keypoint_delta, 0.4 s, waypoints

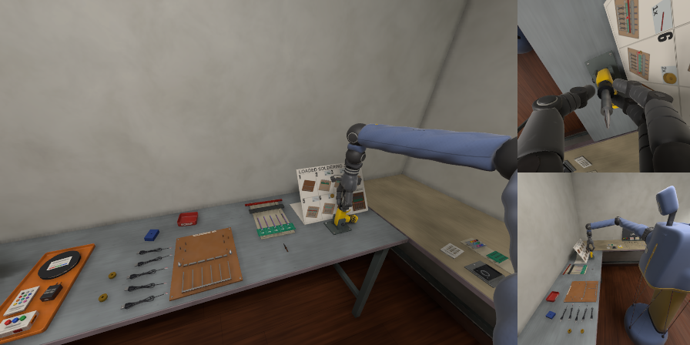R 416 572 763, 0 100 0, 16 0 99, 28, tips 0 -26 177, 15 24 178, -15 25 179. Base. Head -16 27. Camera 1523, 0 46 89, 100 0 0

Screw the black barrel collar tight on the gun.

R503500501538500504459500494t500498500i500502500m500502500 B500500500
